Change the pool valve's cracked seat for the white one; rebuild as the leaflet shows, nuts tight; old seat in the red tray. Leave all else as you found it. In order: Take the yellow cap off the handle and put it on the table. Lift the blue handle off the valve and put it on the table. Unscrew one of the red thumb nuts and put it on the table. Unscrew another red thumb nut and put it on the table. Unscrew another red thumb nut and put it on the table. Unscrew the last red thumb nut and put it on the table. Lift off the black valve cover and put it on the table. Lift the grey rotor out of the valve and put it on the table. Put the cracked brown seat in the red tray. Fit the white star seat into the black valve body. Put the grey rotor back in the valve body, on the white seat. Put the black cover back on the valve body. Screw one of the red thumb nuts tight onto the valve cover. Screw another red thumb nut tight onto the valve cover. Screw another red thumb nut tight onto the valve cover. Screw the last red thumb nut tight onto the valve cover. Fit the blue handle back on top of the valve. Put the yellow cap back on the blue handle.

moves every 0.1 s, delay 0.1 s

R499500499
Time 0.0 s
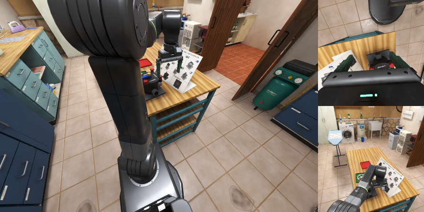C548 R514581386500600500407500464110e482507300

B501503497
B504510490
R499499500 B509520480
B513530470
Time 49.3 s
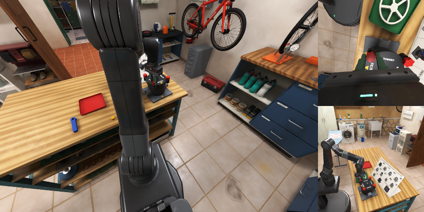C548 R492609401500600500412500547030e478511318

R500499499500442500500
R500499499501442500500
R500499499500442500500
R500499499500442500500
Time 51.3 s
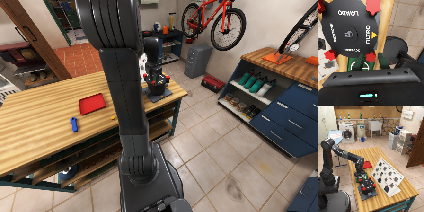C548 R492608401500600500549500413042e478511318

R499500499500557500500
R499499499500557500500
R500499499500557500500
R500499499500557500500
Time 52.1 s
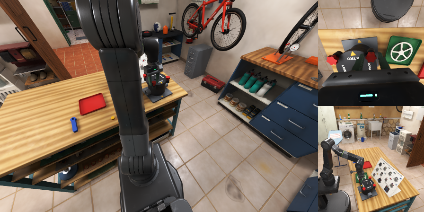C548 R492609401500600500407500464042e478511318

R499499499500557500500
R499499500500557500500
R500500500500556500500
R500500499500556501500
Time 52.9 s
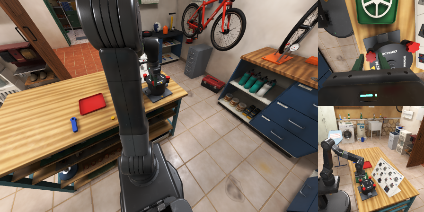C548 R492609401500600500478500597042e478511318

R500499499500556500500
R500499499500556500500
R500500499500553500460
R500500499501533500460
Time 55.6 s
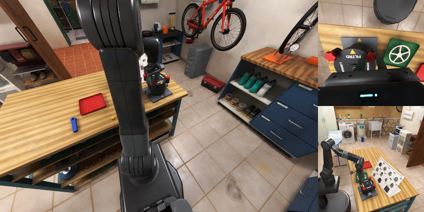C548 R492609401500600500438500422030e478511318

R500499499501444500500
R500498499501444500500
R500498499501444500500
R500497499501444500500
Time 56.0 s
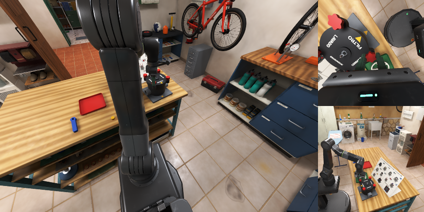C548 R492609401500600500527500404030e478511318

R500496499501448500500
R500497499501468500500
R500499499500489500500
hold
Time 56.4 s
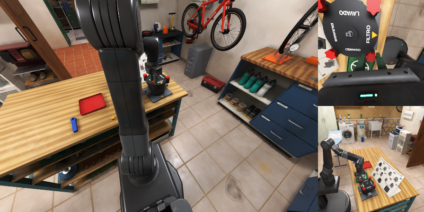C548 R492608401500600500570500428030e478511317

hold
R498491498500503500500
R493485496500506500500
R478489490500514500500
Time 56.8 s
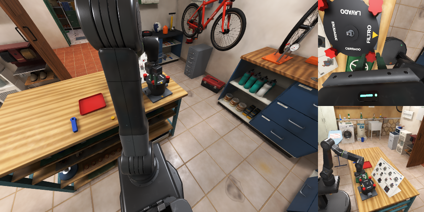C548 R491605401500600500568500427030e478511315

R463498483500523500500
R456507480500527500500
R455513479500527501500
R455517479500528501500
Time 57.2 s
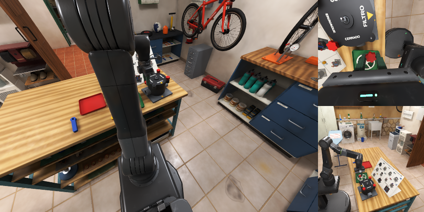C548 R476606394500600500540500408030e474509309

R455518480500528501500
R456520481500528501500
R457521481500528500500
R457522480500528500500
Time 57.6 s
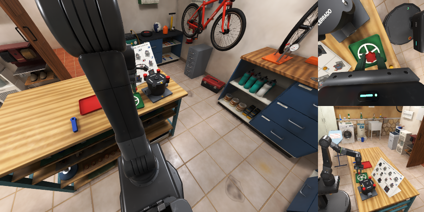C548 R456615386500600500499500400030e470509307

R458522480500528501500
R458523481500528501500
R458524482500528501500
R459525482499528501500
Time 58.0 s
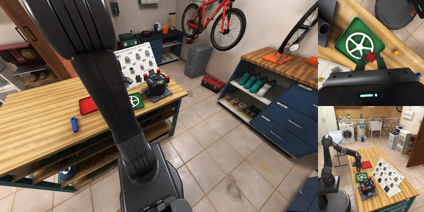C548 R438625377501600501458501409030e463510309

R461526482500528501500
R464528484500527501500
R469529486500524501500
R481524492500515501500
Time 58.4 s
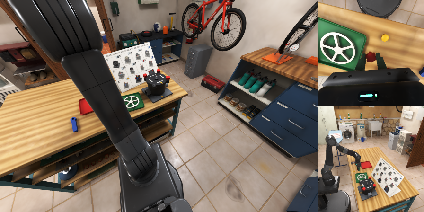C548 R420638370500600500422501437030e452514313

R493518497500506501500
R500509499
hold
R501499500500500500500
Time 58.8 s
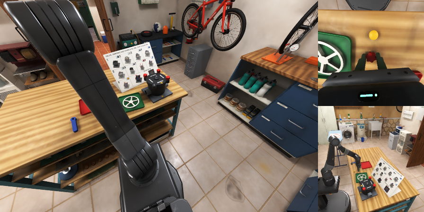C548 R418643369500600500419500441030e449515315

hold
R501500500500500500514
hold
hold
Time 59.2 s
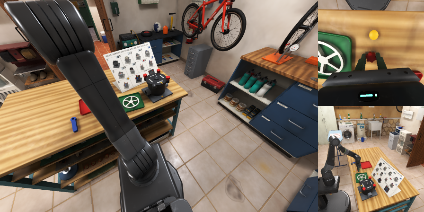C548 R418643369500600500419500441030e449515316

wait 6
R501500500
hold
hold
hold
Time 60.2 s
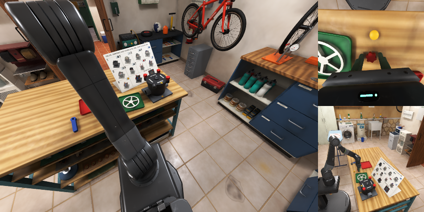C548 R418643369500600500419500441044e449515316

R501487500500504500500
R503473501500509500500
R510465507500521500500
R517463515500532500500
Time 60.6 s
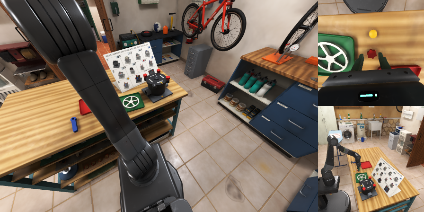C548 R421632372500600500408500461044e454513312

R524466521500537500500
R528470524500538500500
R530473527500538500500
R531476528500538500500
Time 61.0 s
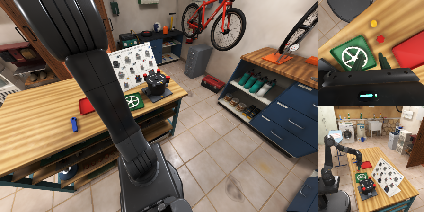C548 R431620381499600500401499511044e462511310

R533479528500538500500
R533480528500538500500
R533481529500538500500
R533482529500538499500
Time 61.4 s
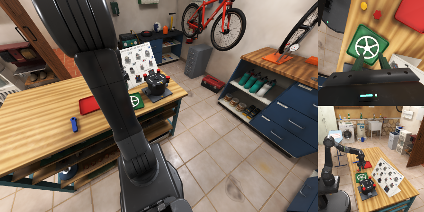C548 R445611394499600500423499564044e466511313

R534484530500538499500
R534485530500538500500
R534486530500537500500
R535486530500537499500
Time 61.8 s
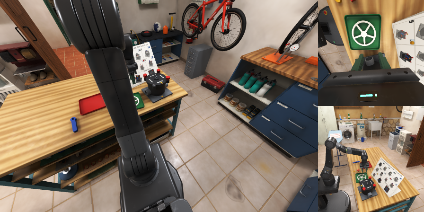C548 R460605407499600500470500595044e469513321

R535487530500538499500
R534488530501538500500
R534489530501538500500
R535490530500538500500
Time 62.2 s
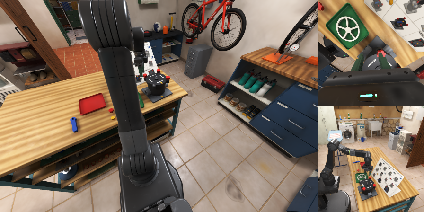C548 R475600420499600500527500596044e472517331

R535491531500538500500
R535493531500538499500
R535495530500538499500
R534498529501537500500
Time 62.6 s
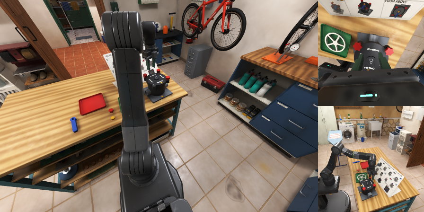C548 R490597434500600499576501565044e477524344

R528504524501532500500
R520509517500525500500
R510507509500514499500
hold
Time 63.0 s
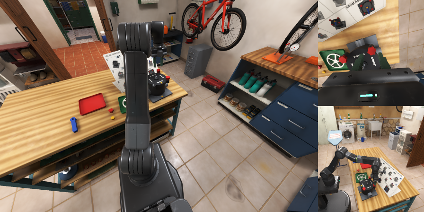C548 R500600442499600499594501533044e481530352

hold
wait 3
R499499498
hold
R499499498
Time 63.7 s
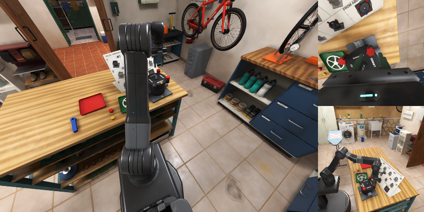C548 R500600442500600500594500533044e481530352

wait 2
R499511499
R498523499
R499524499
R499516499
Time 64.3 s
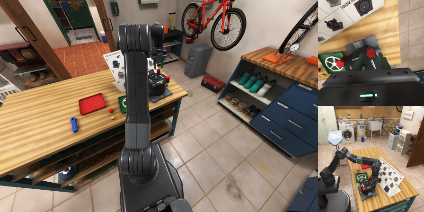C548 R499607442500600500594500533044e481531353

R500508498
hold
hold
R499498499501500500460
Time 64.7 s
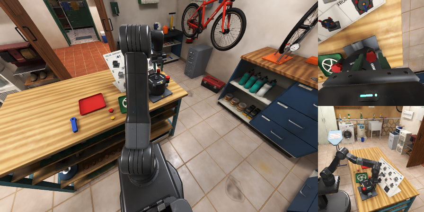C548 R499609442500600500594500533044e481531353

R499499499501500500460
R499499499500500500460
hold
R500499499500500500467
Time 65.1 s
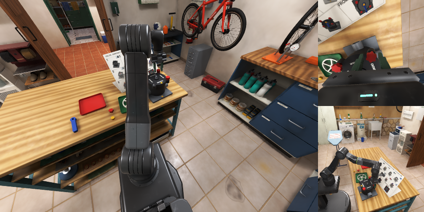C548 R499609442500600500594500533030e481531353

hold
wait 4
R499499499500475500500
R499499499500451500500
R499499499500443500500
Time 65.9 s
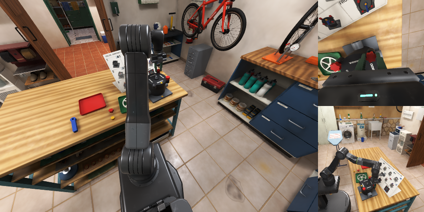C548 R499609442500600500583500556030e481531353

R499499499500443500500
R499499499500442500500
R499499499500442500500
R499499499500442500500
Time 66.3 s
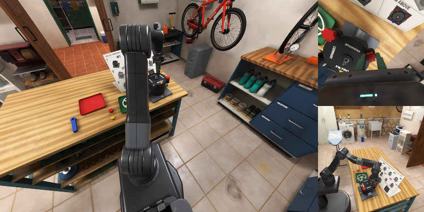C548 R499609442500600500511500599030e481531353

R499499499500442500500
R499499499500442500500
R499499499500442500500
R499499499501442500500
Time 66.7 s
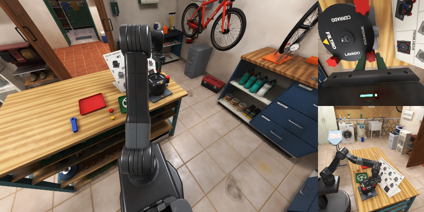C548 R499609442500600500431500572030e481531353

R499499499501443500500
R499499499500443500500
R499499499501442500500
R499499499501442500500
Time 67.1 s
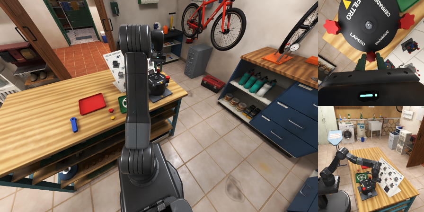C548 R499609442500600500400500494030e481531353

R499499499500442500500
R499499499500442500500
R499499499500442500500
R499499499500442500500
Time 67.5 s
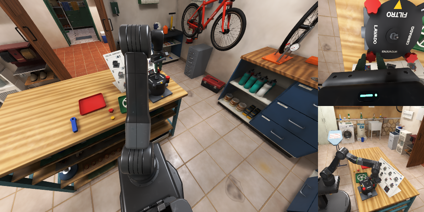C548 R499609442500600500441500420030e481531353

R499499499500442500500
R499499499500442500500
R499499499500442500500
R499499499500443500500
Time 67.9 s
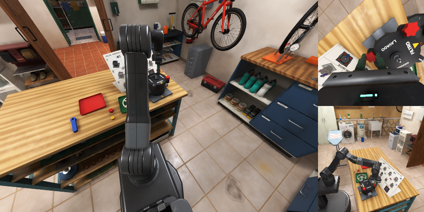C548 R499609442500600500524500403030e481531353

R499499499500447500512
R499499499500466500500
hold
R499499499500498500500
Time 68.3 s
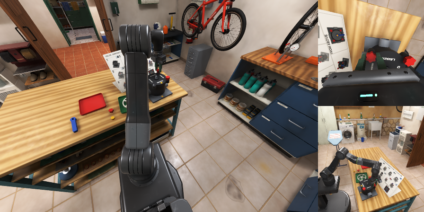C548 R499609442500600500576500435034e481531353

hold
hold
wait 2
R500499498500525500500
R500499498500549500500
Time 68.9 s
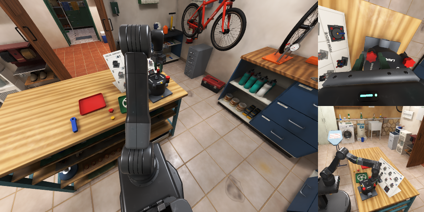C548 R499609442500600500566500425042e481531353

R499499499500557500500
R499499499500557500500
R499499499500558500500
R500499499500558500500
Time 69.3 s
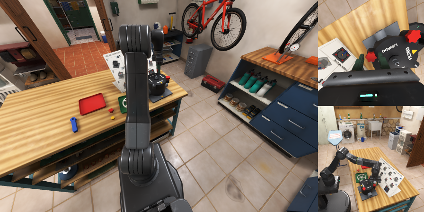C548 R499609442500600500497500400042e481531353

R500499499500558500500
R500499498500558500500
R500499498500557500500
R500499499500557500500
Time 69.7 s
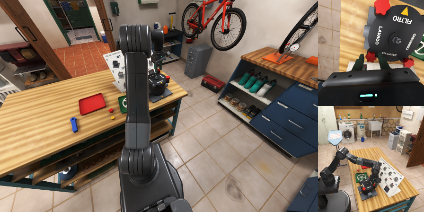C548 R499609442500600500415500447042e481531353

R499499499500558500500
R499499499500558500500
R499499499500558500500
R500499499500558500500
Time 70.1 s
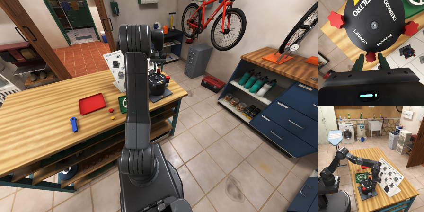C548 R499609442500600500402500521042e481531353

R500499498500557500500
R500499498500557500500
R499499499500558500500
R499499499500558500500
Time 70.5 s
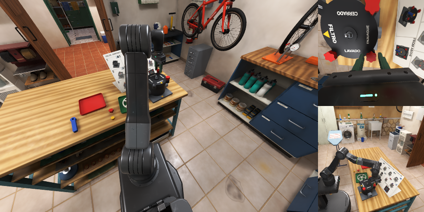C548 R500609442500600500453500588042e481531353

R499499499501558500500
R500499498501558500500
R500499498500558500500
R500499499500558501500
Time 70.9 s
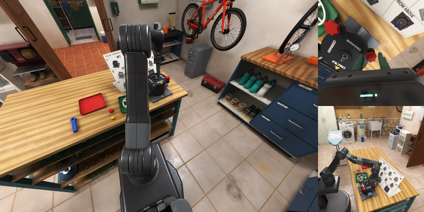C548 R500609442500600500538500593042e481531353

R499499499500557500500
R500499499500553500460
R499499499500534500460
R500499499500512500460
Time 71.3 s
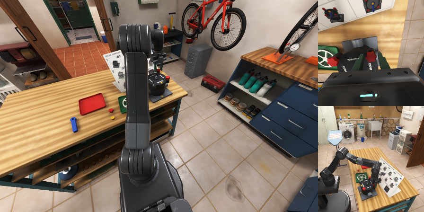C548 R500609442500600500593500537042e481531353

hold
hold
R500499499501500500490
R500499498501500500490
